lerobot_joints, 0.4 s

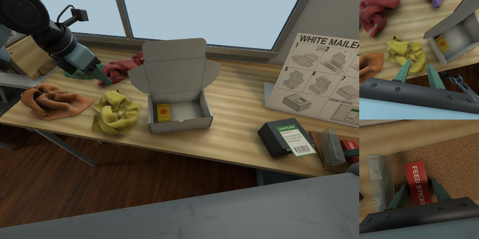R joints 93 112 -95 105 89 -45 11, 290 -655 804, 25 -7 -97, -30 -95 0, 62. L joints 120 42 -79 98 87 -83 13, 578 177 1006, 26 -21 -94, -68 -73 -3, 44. Torso joints 389. Base. Camera 193 -10 1282, 58 -8 -81, -14 -99 0
{"right_j1.pos": 92.9, "right_j2.pos": 111.9, "right_j3.pos": -95.4, "right_j4.pos": 104.7, "right_j5.pos": 89.1, "right_j6.pos": -44.7, "right_j7.pos": 11.2, "right_grip.pos": 57, "left_j1.pos": 120.4, "left_j2.pos": 42.2, "left_j3.pos": -79.1, "left_j4.pos": 98.2, "left_j5.pos": 87.5, "left_j6.pos": -83.5, "left_j7.pos": 12.8, "left_grip.pos": 40, "t1.pos": 389.5, "forward.pos": 0.0, "left.pos": 0.0, "turn_left.pos": 0.0}

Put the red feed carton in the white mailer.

{"right_j1.pos": 92.8, "right_j2.pos": 111.9, "right_j3.pos": -95.3, "right_j4.pos": 104.9, "right_j5.pos": 88.9, "right_j6.pos": -44.7, "right_j7.pos": 11.5, "right_grip.pos": 51, "left_j1.pos": 120.4, "left_j2.pos": 42.2, "left_j3.pos": -79.1, "left_j4.pos": 98.2, "left_j5.pos": 87.5, "left_j6.pos": -83.5, "left_j7.pos": 12.8, "left_grip.pos": 40, "t1.pos": 389.5, "forward.pos": 0.0, "left.pos": 0.0, "turn_left.pos": 0.0}
